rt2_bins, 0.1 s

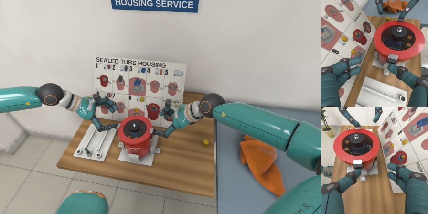R 492 -139 152, 22 66 -72, 97 -18 14, 60, tips 0 -39 145, 12 38 147, -12 38 146. L 506 56 146, 25 -64 -72, -97 -20 -15, 57, tips 0 37 136, 12 -38 139, -12 -38 139. Base. Camera 77 -198 702, 67 10 -74, 12 -99 -3

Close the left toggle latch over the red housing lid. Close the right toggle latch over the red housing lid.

0 128 129 128 128 128 128 134 128 128 128 128 128 128 128 128 128 128 127 128 128 128 128 133 128 128 129 128 128 128 128 128 128 128 128 128
